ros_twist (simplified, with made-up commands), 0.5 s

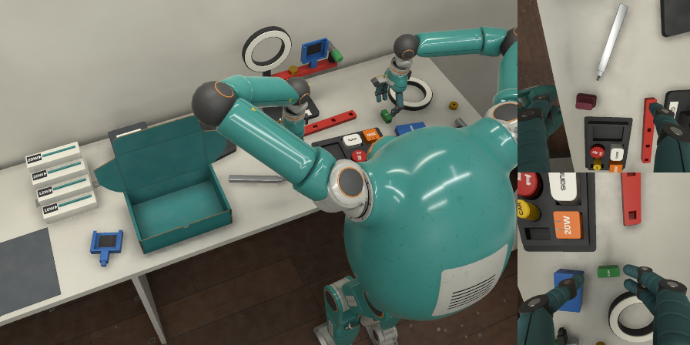R 424 -187 81, -1 3 -100, 100 -4 -1, 55, tips 0 -37 145, 12 35 146, -12 36 147. L 343 197 136, 1 0 -100, 99 -11 1, 126, tips 0 75 145, 12 -74 147, -12 -74 146. Base. Camera -480 643 1307, 54 -23 -81, -39 -92 0

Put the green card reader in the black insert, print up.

right_twist: {linear: {x: 0.012, y: -0.031, z: -0.009}, angular: {x: -0.04, y: 0.00, z: 0.02}}
right_gripper: {position: 0.055}
right_thumb: {thumb_x: 0.000, thumb_y: 0.000, thumb_z: 0.000}
right_index: {index_x: 0.000, index_y: 0.000, index_z: 0.000}
right_middle: {middle_x: 0.000, middle_y: 0.000, middle_z: 0.000}
left_twist: {linear: {x: 0.000, y: 0.000, z: 0.000}, angular: {x: 0.00, y: 0.00, z: 0.00}}
left_gripper: {position: 0.126}
left_thumb: {thumb_x: 0.000, thumb_y: 0.000, thumb_z: 0.000}
left_index: {index_x: 0.000, index_y: 0.000, index_z: 0.000}
left_middle: {middle_x: 0.000, middle_y: 0.000, middle_z: 0.000}
cmd_vel: {linear: {x: 0.000, y: 0.000}, angular: {z: 0.000}}
